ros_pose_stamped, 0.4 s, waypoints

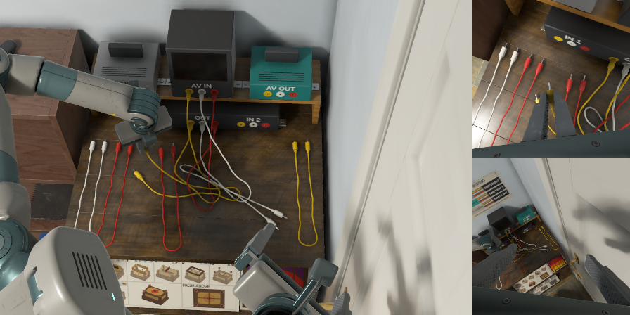R 304 -222 677, 66 30 -69, 5 -93 -36, 128. L 536 432 94, 10 25 -96, 93 -37 0, 11. Base. Camera -41 -419 1527, 41 38 -83, 66 -75 -1
right_pose: {position: {x: 0.3044, y: -0.2223, z: 0.6766}, orientation: {x: -0.917, y: 0.043, z: -0.353, w: 0.178}}
right_gripper: {position: 0.1280}
left_pose: {position: {x: 0.5363, y: 0.4319, z: 0.0939}, orientation: {x: -0.820, y: -0.556, z: -0.114, w: 0.076}}
left_gripper: {position: 0.0111}
base: {forward: 0.0000, left: 0.0000, turn_left: 0.000}

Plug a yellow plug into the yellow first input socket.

right_pose: {position: {x: 0.3042, y: -0.2208, z: 0.6768}, orientation: {x: -0.918, y: 0.043, z: -0.353, w: 0.178}}
left_pose: {position: {x: 0.5740, y: 0.5083, z: 0.0764}, orientation: {x: -0.933, y: -0.334, z: -0.123, w: 0.045}}
left_gripper: {position: 0.0002}
